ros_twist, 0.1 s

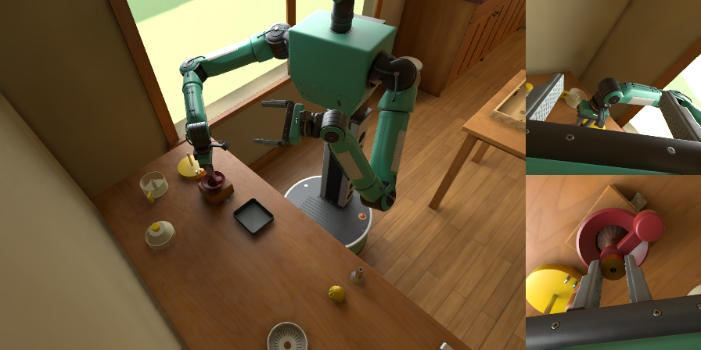R 564 -269 154, 0 -1 -100, 73 68 0, 26. L 526 22 521, 40 -91 -7, -82 -39 41, 110. Base. Camera 1056 524 1126, -47 -46 -76, -63 77 -8

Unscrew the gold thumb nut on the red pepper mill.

right_twist: {linear: {x: 0.000, y: 0.000, z: 0.000}, angular: {x: 0.00, y: 0.01, z: 2.04}}
right_gripper: {position: 0.015}
left_twist: {linear: {x: 0.000, y: 0.000, z: 0.000}, angular: {x: 0.00, y: 0.00, z: 0.00}}
left_gripper: {position: 0.110}
cmd_vel: {linear: {x: 0.000, y: 0.000}, angular: {z: 0.00}}
